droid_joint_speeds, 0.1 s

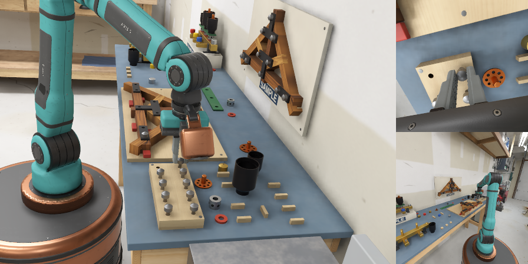R joints 66 2 107 0 71 37, 306 -546 52, 0 0 -100, 98 -22 0, 16. Base. Camera -62 -1352 560, 41 80 -44, 91 -40 10

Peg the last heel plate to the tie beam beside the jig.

[-0.02, -0.09, -0.13, 0.00, 0.22, 0.02, 1.00, 0.000, 0.000, 0.00]
